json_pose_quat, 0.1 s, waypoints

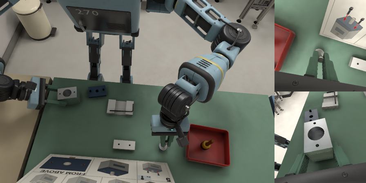R 451 -106 31, -19 80 -57, 97 24 0, 48. L 609 297 75, 34 5 -94, 9 -100 -2, 11. Base. Camera 769 176 740, -46 1 -89, -7 100 5
{"right": {"position": [0.451, -0.106, 0.031], "rotation": [0.363, -0.548, -0.697, -0.286], "gripper": 0.048}, "left": {"position": [0.609, 0.297, 0.075], "rotation": [0.019, -0.984, -0.040, -0.172], "gripper": 0.011}, "base": [0.000, 0.000, 0.000]}

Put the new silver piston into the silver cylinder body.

{"right": {"position": [0.451, -0.107, 0.031], "rotation": [0.364, -0.550, -0.694, -0.289], "gripper": 0.038}, "left": {"position": [0.606, 0.290, 0.130], "rotation": [0.017, -0.983, -0.043, -0.177], "gripper": 0.000}, "base": [0.000, 0.000, 0.001]}
